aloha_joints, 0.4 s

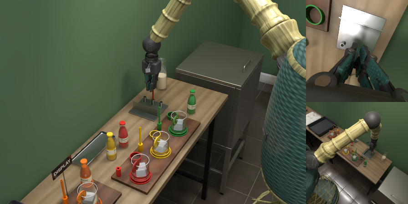R joints 138 42 -15 101 -39 -30 -71, 613 -633 966, 1 0 -100, 91 -42 1, 6. Torso joints 792. Base. Camera 463 911 1946, 8 -82 -57, -100 -9 0
[2.413, 0.740, -0.256, 1.761, -0.686, -0.524, -1.237, 0.06, 0.792, 0.000, 0.000, 0.000]

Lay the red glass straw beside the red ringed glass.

[2.510, 0.719, -0.286, 1.788, -0.671, -0.586, -1.245, 0.00, 0.792, 0.000, 0.000, 0.000]
